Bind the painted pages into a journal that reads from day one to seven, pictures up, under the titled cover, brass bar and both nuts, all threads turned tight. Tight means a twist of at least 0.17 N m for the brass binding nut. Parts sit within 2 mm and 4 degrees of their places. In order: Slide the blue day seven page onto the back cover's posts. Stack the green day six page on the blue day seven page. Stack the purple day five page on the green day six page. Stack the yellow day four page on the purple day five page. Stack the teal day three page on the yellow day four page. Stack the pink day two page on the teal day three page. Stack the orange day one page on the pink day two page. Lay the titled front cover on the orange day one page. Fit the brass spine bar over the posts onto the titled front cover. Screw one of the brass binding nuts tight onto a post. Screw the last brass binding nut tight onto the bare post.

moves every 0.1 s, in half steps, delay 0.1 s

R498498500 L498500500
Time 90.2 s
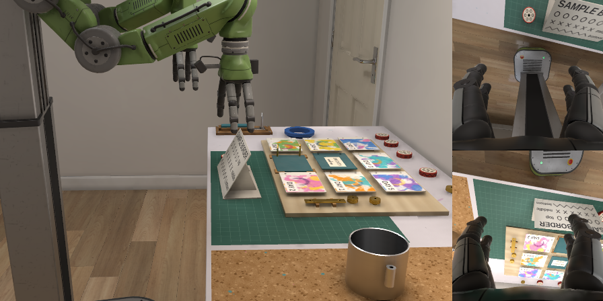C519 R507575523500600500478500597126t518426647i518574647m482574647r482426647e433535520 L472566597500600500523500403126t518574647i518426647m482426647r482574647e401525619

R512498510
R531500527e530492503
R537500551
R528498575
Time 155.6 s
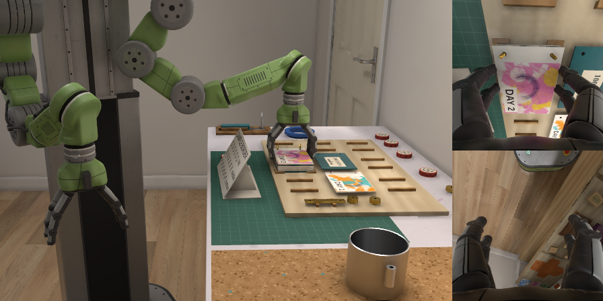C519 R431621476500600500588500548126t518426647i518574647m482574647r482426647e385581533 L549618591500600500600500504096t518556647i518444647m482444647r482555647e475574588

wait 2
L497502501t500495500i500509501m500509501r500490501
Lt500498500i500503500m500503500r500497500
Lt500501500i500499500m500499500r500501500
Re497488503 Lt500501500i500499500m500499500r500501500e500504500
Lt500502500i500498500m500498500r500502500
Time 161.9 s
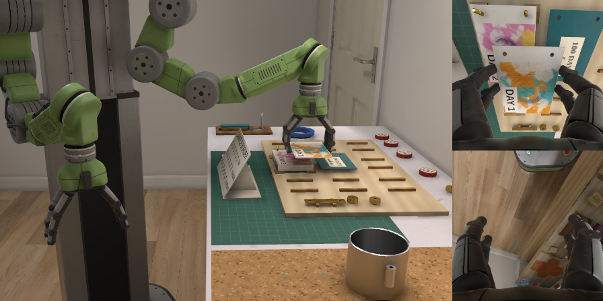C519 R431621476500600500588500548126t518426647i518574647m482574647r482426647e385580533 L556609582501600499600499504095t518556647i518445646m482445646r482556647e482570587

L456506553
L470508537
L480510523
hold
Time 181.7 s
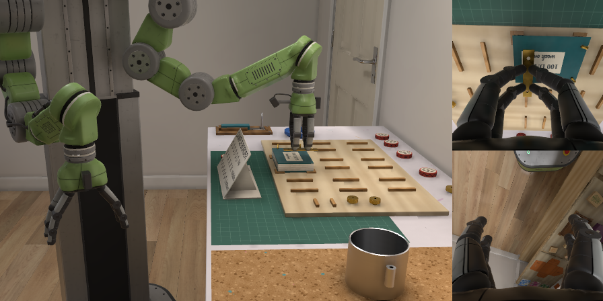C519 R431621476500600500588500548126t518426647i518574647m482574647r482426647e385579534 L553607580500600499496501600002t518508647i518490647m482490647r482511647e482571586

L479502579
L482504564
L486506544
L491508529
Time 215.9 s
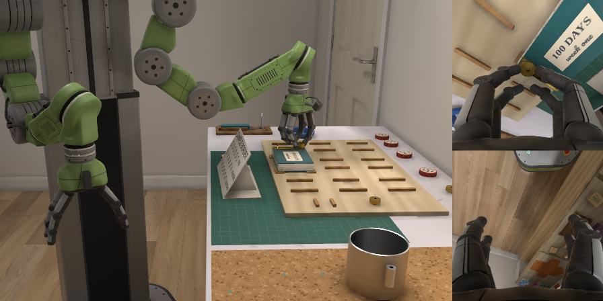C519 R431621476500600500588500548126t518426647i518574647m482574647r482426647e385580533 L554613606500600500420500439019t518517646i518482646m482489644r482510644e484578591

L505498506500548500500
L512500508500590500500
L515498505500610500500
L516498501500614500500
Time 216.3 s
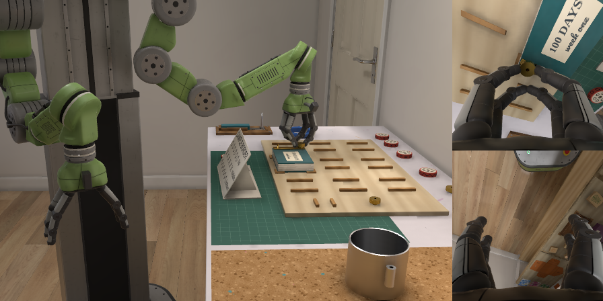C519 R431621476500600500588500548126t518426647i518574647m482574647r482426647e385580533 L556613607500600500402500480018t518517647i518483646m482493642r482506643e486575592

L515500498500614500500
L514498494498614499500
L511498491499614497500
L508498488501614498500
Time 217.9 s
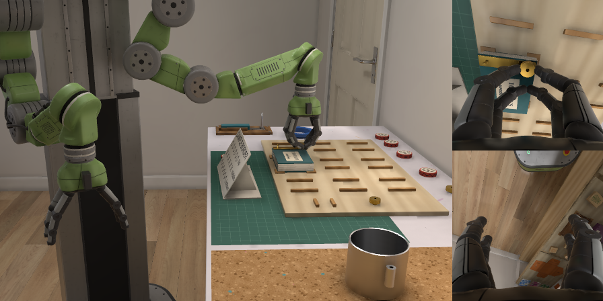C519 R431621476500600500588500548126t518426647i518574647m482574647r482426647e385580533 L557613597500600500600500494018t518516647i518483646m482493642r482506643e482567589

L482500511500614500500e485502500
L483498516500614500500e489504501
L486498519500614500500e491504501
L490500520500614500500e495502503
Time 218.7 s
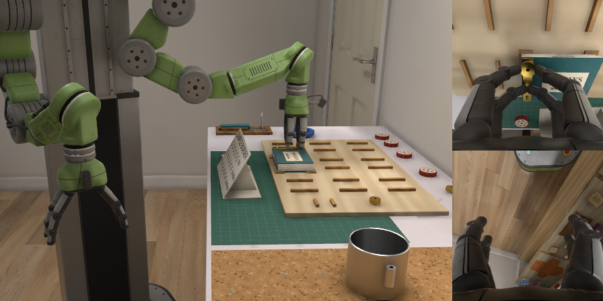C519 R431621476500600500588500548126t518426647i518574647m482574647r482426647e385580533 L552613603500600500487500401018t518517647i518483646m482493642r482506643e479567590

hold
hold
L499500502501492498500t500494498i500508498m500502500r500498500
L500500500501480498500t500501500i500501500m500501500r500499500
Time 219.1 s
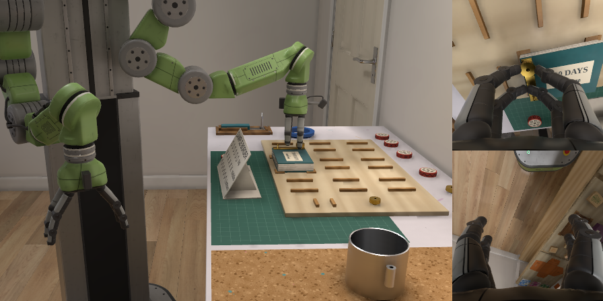C519 R431621476500600500588500548126t518426647i518574647m482574647r482426647e385580533 L553613603500600500483500401018t518517647i518483646m482493642r482506643e479567590

L500498494500444500500i500499500m500499500r500501500
L502498488500406500500t500501500i500498500m500498500r500502500
L502498486500388500500t500501500i500498500m500497500r500503500
L506498487500386500500t500501500i500497500m500497500r500503500
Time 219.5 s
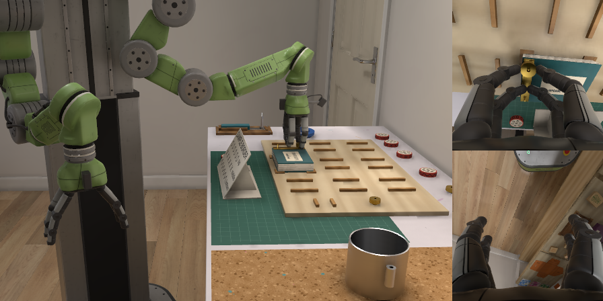C519 R431621476500600500588500548126t518426647i518574647m482574647r482426647e385580533 L553613601500600500532500405023t518520647i518481647m482491643r482508643e479570590

L508498488499386502500t500504499i500495500m500491502r500510502
L512498489500386500500t501504499i500497500m500490503r500512503e516506501
L514498494500386500500t501502500i500498500m500490503r500511503e515498500
L516498497500386500500e516498501
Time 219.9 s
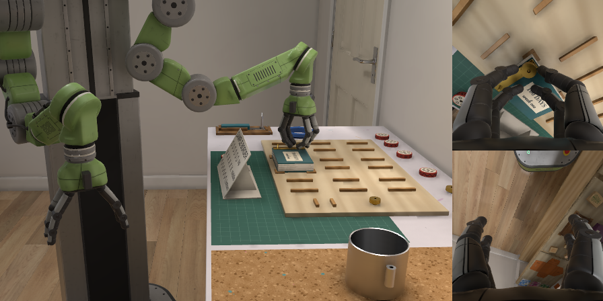C519 R431621476500600500588500548126t518426647i518574647m482574647r482426647e385580533 L555613598500600500592500462031t518524647i518477647m482482645r482518645e483572590

L515498500500386500500t500499500m500496501r500504501e516498501
L515498505500386500500e516498503
L514498509501386498500e516500503
L513498512501386498500m500499500e513500504
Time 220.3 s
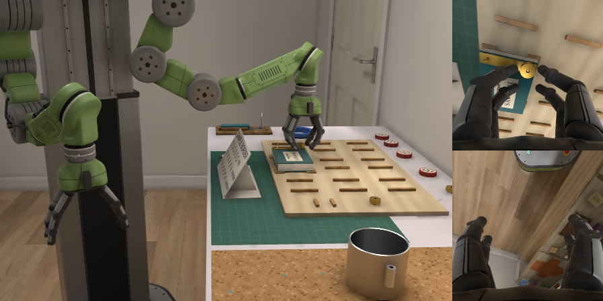C519 R431621476500600500588500548126t518426647i518574647m482574647r482426647e385580533 L559613598499600500594500534031t519523647i518477647m482478647r482523647e486572590

L510498514500386500500e513498504
L506498514498386499500e509500505
L503500518500386500500e505502504
L500498519500386500500e503500505
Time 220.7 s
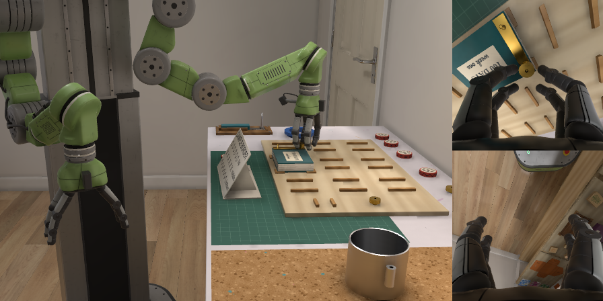C519 R431621476500600500588500548126t518426647i518574647m482574647r482426647e385580533 L561613601500600500526500596031t518523647i518477647m482477647r482523647e489572591

L497498518500386500500e499498504
L493498517501386498500e495502503
L489498515500386500500e491502501
L485498514500386500500e491500501
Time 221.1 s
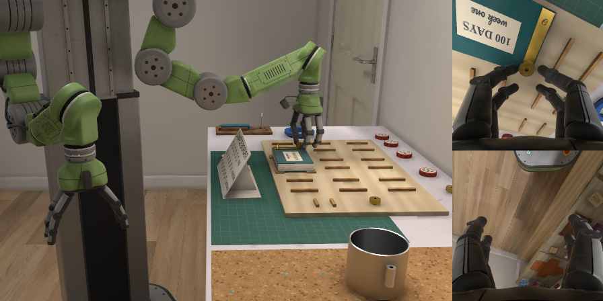C519 R431621476500600500588500548126t518426647i518574647m482574647r482426647e385580533 L561613605500600500454500589031t518523647i518477647m482477647r482523647e489572592

L484498512500386500500e489500501
L483500507500386500500e485502500
L480500504500388500500e484502497
L479500500500386500500e484502497
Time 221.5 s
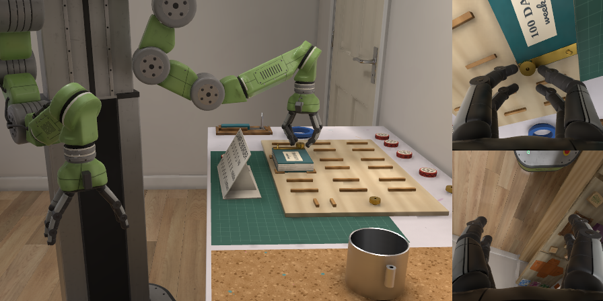C519 R431621476500600500588500548126t518426647i518574647m482574647r482426647e385580533 L558613607500600500401500514031t518523647i518477647m482477647r482523647e485572592

L480500496500386500500e484504497
L485498495500394500500e489508496
L489498496500434500500
L496498499500476500500
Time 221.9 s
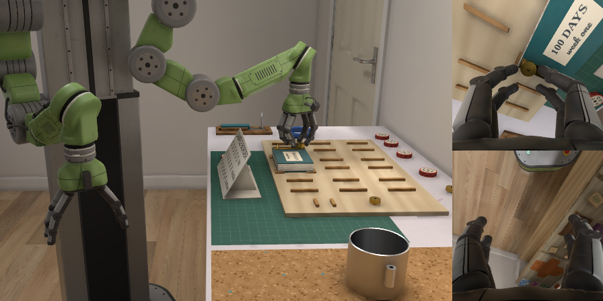C519 R431621476500600500588500548126t518426647i518574647m482574647r482426647e385580533 L554613606500600500420500440031t518523647i518477647m482477647r482523647e483574591

hold
hold
Lt500497500i500503500m500503500r500497500
Lt500491500i500509500m500508500r500491500
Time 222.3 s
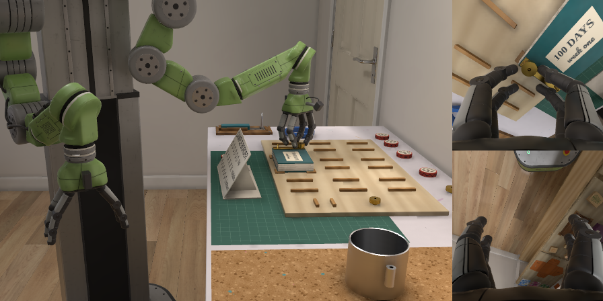C519 R431621476500600500588500548126t518426647i518574647m482574647r482426647e385580533 L554613606500600500423500436029t518522647i518477647m482477647r482523647e483574591

Lt500496499i500506499m500505499r500495499
Lt500487494i500519492m500519492r500481492
L497500501t500476487i500532481m500532482r500468481
Lt500468482i500541472m500538474r500462474
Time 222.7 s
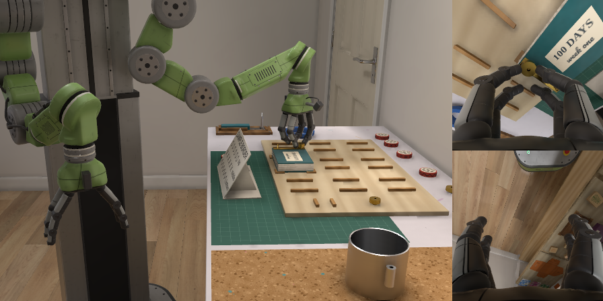C519 R431621476500600500588500548126t518426647i518574647m482574647r482426647e385580533 L554613606500600500423500436018t518518646i518484645m482491642r482508642e483574591

Li500540473m500528481r500472481
Lt500468482i500542473m500529481r500471481
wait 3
L505496506500542500500
L510496507500584500500
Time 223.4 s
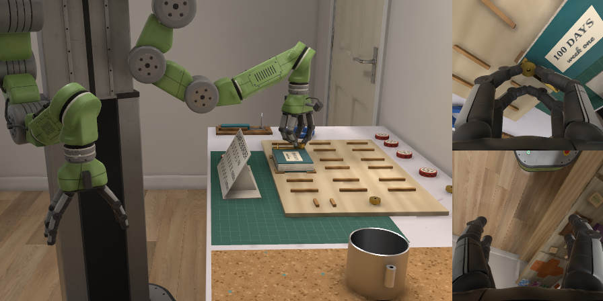C519 R431621476500600500588500548126t518426647i518574647m482574647r482426647e385580533 L554613606500600500421500439016t519517645i518485645m482495641r482504641e483574591

L513498506500602500500
L513498504498602499500
L515498500498602499500
L513496498501604498500
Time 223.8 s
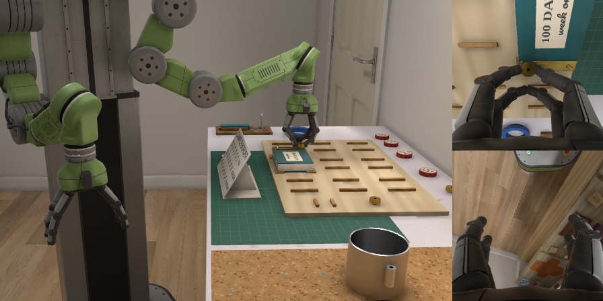C519 R431621476500600500588500548126t518426647i518574647m482574647r482426647e385580533 L558613607499600500400499509016t519516645i518484645m482495641r482504641e485570592

L510496495501604498500e504478499
Re499498502 L509498492500602500500e504474499
L507498490500602500500t500470483i500543471r500471480e507486498
Re500504500 L506498487500604500500e505494497
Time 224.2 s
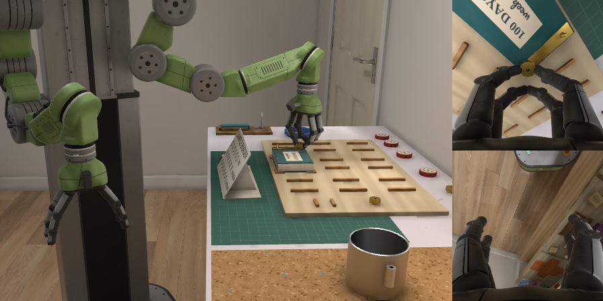C519 R431621476500600500588500548126t518426647i518574647m482574647r482426647e385580533 L561613605500600500435500576016t519516645i518484645m482495641r482504641e486566591

L502498486500604500500e503498497
L500498487500604500500e499498497
L496498486500604500500e497502497
L493498487500602500500e495502496
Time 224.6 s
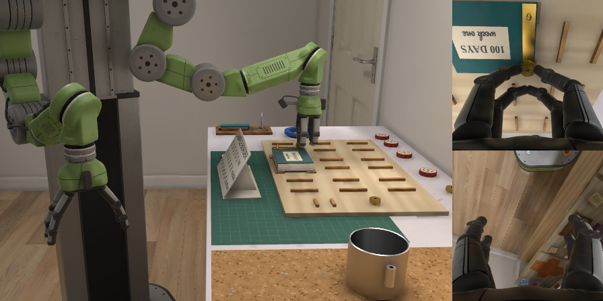C519 R431621476500600500588500548126t518426647i518574647m482574647r482426647e385580533 L562613601500600500516500599016t519516645i518484645m482495641r482504641e487565591

L491498489500602500500e493504496
L488498492500604500500e490506497
L485498493500604500500e489504496
L483498495500604500500e487502496
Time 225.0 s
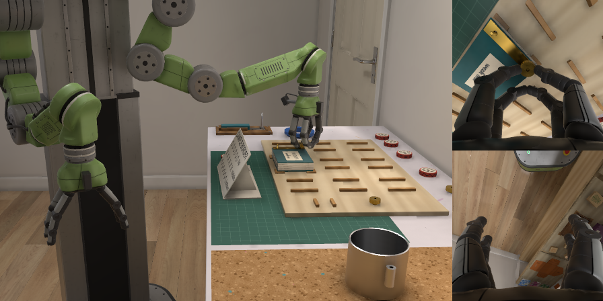C519 R431621476500600500588500548126t518426647i518574647m482574647r482426647e385580533 L560613598500600500580500560016t519516645i518484645m482495641r482504641e485566590

L482498498500604500500e486504498
L483498501502602501500e486506498
L482498505503602499500e484504497
L483498507500604500500e484504499
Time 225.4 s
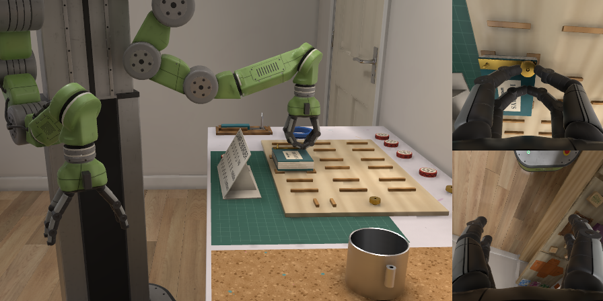C519 R431621476500600500588500548126t518426647i518574647m482574647r482426647e385580533 L557613598500600500600500498016t519516645i518484645m482495641r482504641e483567589

L484498510500604500500e487504500
L486498512500600500500e489504501
L490498513500588500500e491502501
L491498514500574500500e494498500
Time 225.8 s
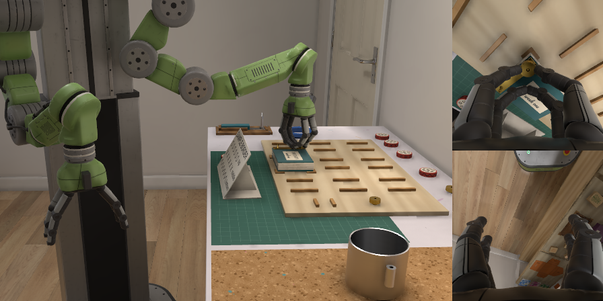C519 R431621476500600500588500548126t518426647i518574647m482574647r482426647e385581533 L554613599500600500567500426016t519516645i518484645m482495641r482504641e479568589

L494498513501558498500e496500501
L496498511501544498500e497502501
L500496508502526501500
L500496506
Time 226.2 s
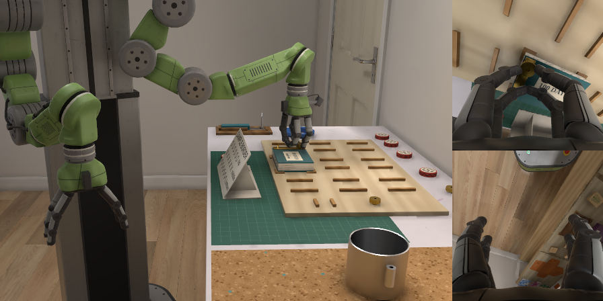C519 R431621476500600500588500548126t518426647i518574647m482574647r482426647e385581533 L553613600500600500540500408016t519516645i518484645m482495641r482504641e479568589

hold
hold
L499498510501532498500
L497498516501566498500e497498501
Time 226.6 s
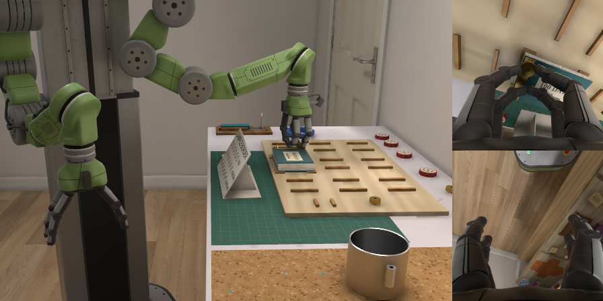C519 R431621476500600500588500548126t518426647i518574647m482574647r482426647e385581533 L553613601500600500529500404016t519516645i518484645m482495641r482504641e479567589

L498498518501580498500i501543471e501498503
L501498517500576500500t498469483i501543471
L502498513500550500500i501543471
Li502543471
